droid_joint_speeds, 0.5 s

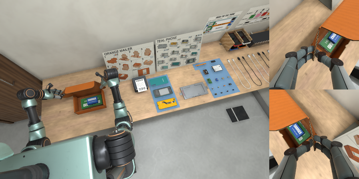R joints 18 2 100 27 -102 46, 545 -147 193, 23 42 -88, 81 -59 -7, 0, tips 0 -8 145, 12 6 146, -12 8 147. L joints 17 4 100 29 -101 47, 544 158 190, 23 -42 -88, -80 -60 7, 0, tips 0 7 145, 12 -6 146, -12 -9 147. Torso joints 864. Base. Camera 60 -305 1094, 39 -7 -92, -25 -97 -3

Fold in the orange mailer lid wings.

[-0.25, -0.12, 0.26, -0.09, 0.20, 0.82, 1.00, 0.000, 0.000, 0.000, 0.000, 0.000, 0.000, 0.000, 0.000, 0.000, -0.25, -0.12, 0.26, -0.11, 0.20, 0.82, 1.00, 0.000, 0.000, 0.000, 0.000, 0.000, 0.000, 0.000, 0.000, 0.000, 0.000, 0.000, 0.000, 0.000]
